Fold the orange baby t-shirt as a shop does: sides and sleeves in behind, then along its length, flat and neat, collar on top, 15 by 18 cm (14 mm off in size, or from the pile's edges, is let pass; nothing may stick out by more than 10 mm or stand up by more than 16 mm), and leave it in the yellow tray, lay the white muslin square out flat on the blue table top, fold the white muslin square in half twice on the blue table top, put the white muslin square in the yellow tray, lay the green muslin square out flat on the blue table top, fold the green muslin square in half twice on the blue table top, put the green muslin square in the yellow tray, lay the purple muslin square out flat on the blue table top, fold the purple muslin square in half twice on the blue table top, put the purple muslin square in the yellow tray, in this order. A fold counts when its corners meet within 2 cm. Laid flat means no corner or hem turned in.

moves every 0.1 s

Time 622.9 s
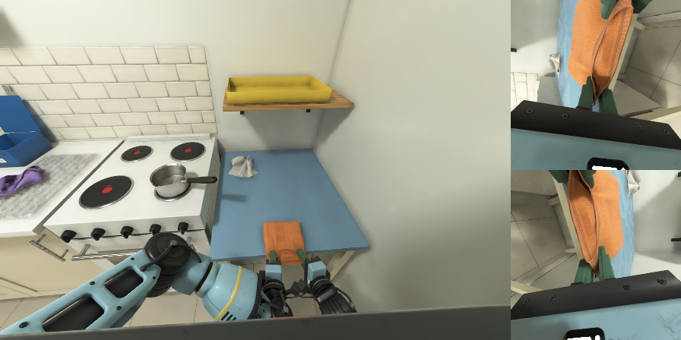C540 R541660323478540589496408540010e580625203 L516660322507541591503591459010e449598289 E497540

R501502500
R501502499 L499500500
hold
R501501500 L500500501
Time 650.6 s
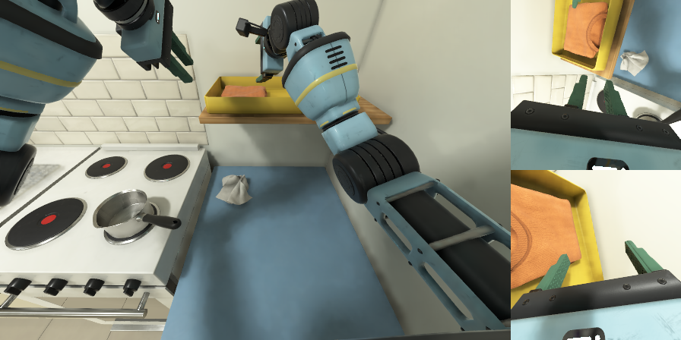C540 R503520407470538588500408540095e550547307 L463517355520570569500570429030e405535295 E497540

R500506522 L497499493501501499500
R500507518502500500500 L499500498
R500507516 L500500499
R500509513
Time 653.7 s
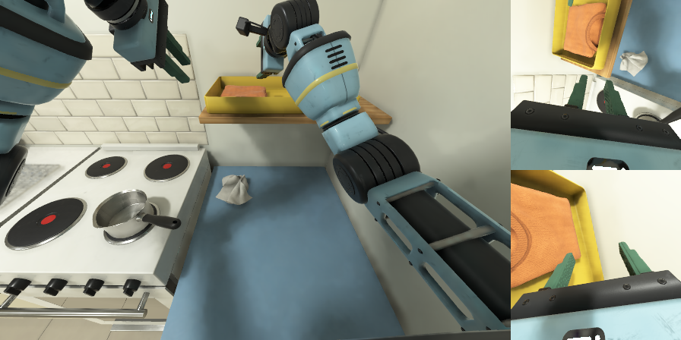C540 R504519406472540588500409541076e550547307 L463517354521569569500571429030e403535294 E497540

R503493464494502499489
R503495464493502499500
R502496465493502499489
R502496467493502499500
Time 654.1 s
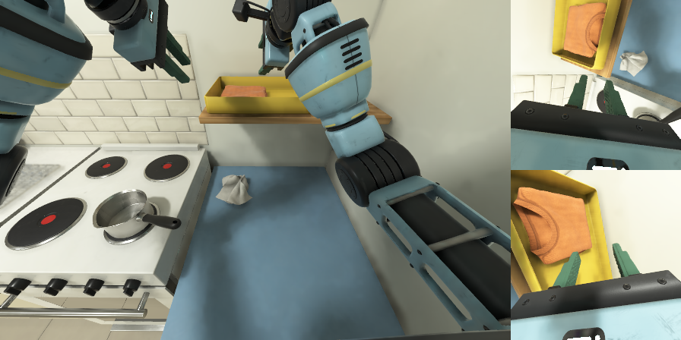C540 R505516389476548584500413550051e552549307 L463517354521569569500571429030e403535294 E497540

R503497468493502499491
R503498471493501499500
R503499474493501499493
R502500478494501499500
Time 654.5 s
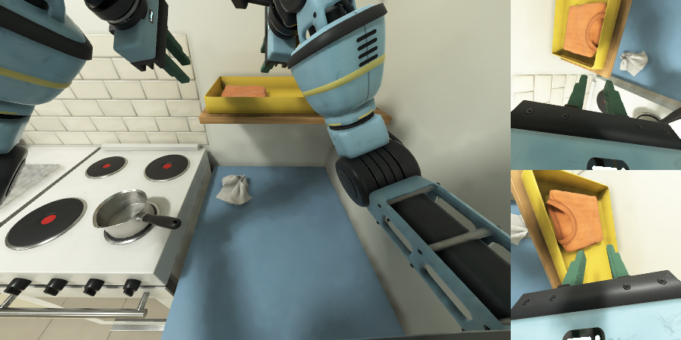C540 R506515376479557580500419558035e552549307 L463517354521569569500571429030e403535294 E497540

R501500483495501499500
R501501490
hold
hold
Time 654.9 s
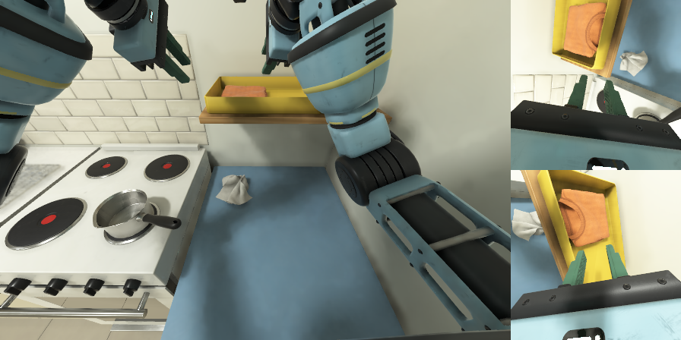C540 R507515371480560577500421561035e552549307 L463517354521569569500571429030e403535294 E497540

hold
R501501496503500500500 L500501499501500500500
R501503492506500500500 L500502498503500500500
R502506489508500499500 L500504498504500500500
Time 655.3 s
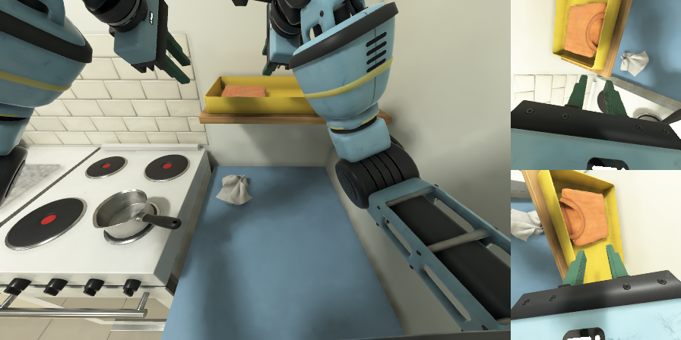C540 R507516370480558579500419559035e553551307 L463517354521568570500572430030e402536293 E497540

R503506488508500499500 L500504497504500500500
R503507487509500499500 L500505497505500500500
R502508486509501499500 L500505497505500500500
R502510486509501500500 L500507497505500500500
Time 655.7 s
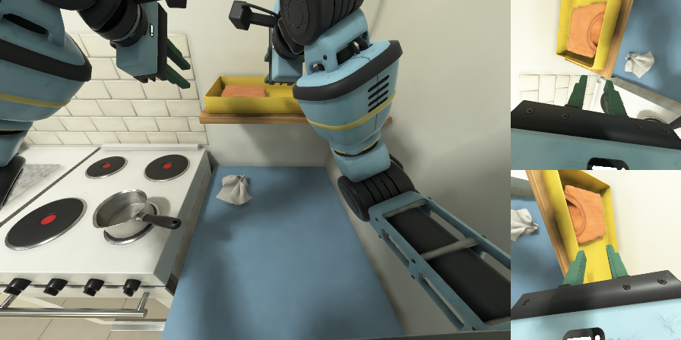C540 R508519364481546587499412547035e557560307 L463519352521563575500577436030e399539292 E497540

R502511486509501500500 L500507496505500500503
R502514487508501500500 L501508496504501500500
R501515488506501500500 L501508497504500500500
R502518492504502500500 L501510497503500500500
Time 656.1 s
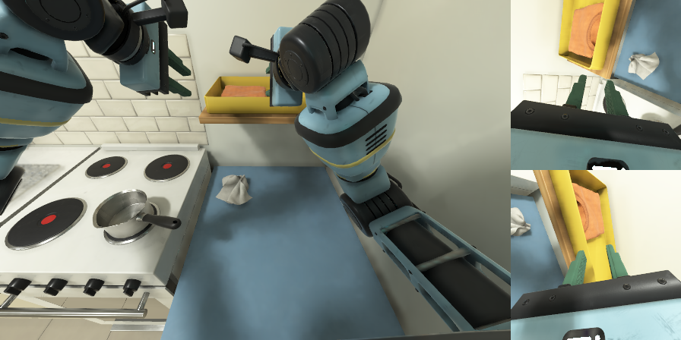C540 R509524358482536591500407537035e561570305 L463522351521558579499581441033e397543291 E497540

R501521494502502500500 L501511497502499499500
R500525495500503502500 L501513497502497498500
R499528496499505504500 L502514497502494497500
R499532496499507506500 L502515497501491495500
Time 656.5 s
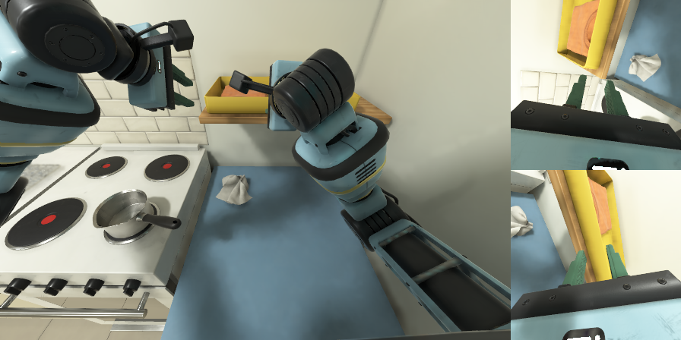C540 R509535356486534593505406535035e562579302 L464528349519554582504583444033e395547290 E497540

R498535496499509508500 L502515497501489494500
R497538497498510510500 L502517497501487493500
R496540497497510512500 L503518498501486491500
R497542498497511512500 L503518498501485491500
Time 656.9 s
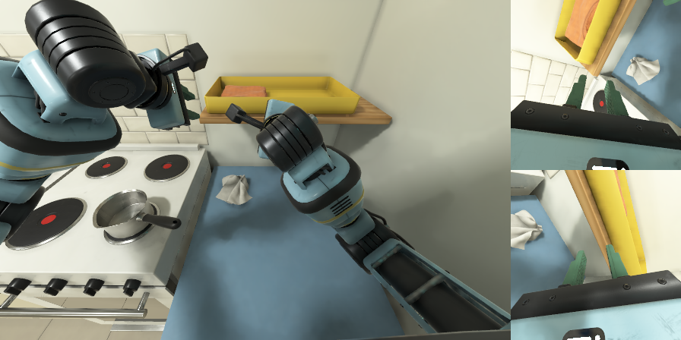C540 R508551354493535594523409535035e561591295 L465535348510551585524582448033e398552292 E497540

R497542498498511512500 L502519498500486491500
R496541499498510512500 L502518498500488491500
R496540500497509513500 L501518498500490491500
R496540501496508513500 L501517498500491492500
